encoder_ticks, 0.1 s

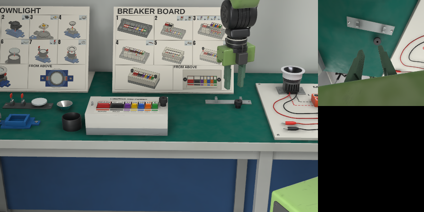R joints 11 51 103 0 26 -9, 853 -159 70, 0 0 -100, -6 -100 0, 37. Torso joints 736. Base. Camera -427 755 744, 81 -41 -43, -45 -89 0
2178,2632,3219,2053,2344,1951,37,736,0,0,2048

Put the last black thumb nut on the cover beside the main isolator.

2192,2651,3212,2046,2330,1836,37,736,0,0,2048
